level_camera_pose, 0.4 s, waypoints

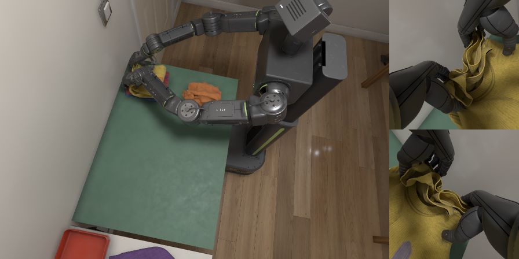R -223 1080 754, 0 100 0, -100 0 -7, 39, tips 12 14 105, 18 65 105, 4 65 105, -11 65 102, -23 67 92. L -247 1078 652, 0 100 0, 90 0 -44, 33, tips 13 -16 104, 17 -62 105, 3 -61 105, -10 -56 103, -23 -58 92. Base. Camera 1155, 6 93 36, 100 -7 0
R444770438500600500400500493039t500500500i500500500m500500500r500500500l500500500 L438769413500600500590500456033t500500500i500500500m500500500r500500500l500500500 B500500500

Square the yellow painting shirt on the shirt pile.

R436765440468595498405468494039t500499499i500501501l500501500 L431765414472595514585531458032r500499500
